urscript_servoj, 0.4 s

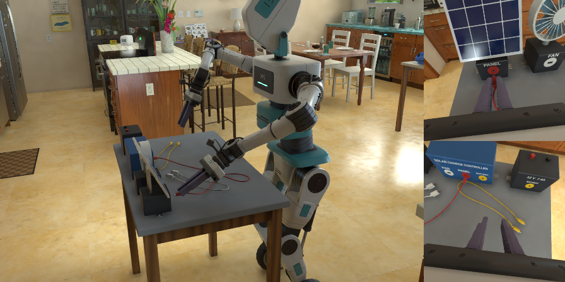R joints 120 57 -124 127 -108 64 73, 472 -239 149, 45 1 -89, 1 -100 0, 34. L joints 85 57 -120 108 1 -48 -74, 607 290 52, 85 0 -53, 0 -100 0, 11. Torso joints 374. Base. Camera 897 1615 736, -28 -90 -34, -95 31 -3
servoj([2.0976, 0.9965, -2.1696, 2.2199, -1.8916, 1.1159, 1.2766]) # right
rq_move(188) # right
servoj([1.4806, 0.9874, -2.0997, 1.8873, 0.0188, -0.8297, -1.2987]) # left
rq_move(232) # left
set_torso([0.374])
set_base([0.000, 0.000, 0.0000])

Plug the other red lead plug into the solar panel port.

servoj([1.4915, 0.9714, -2.0949, 1.8555, 0.0447, -0.8086, -1.3128]) # left
rq_move(254) # left
set_base([0.000, 0.000, 0.0001])
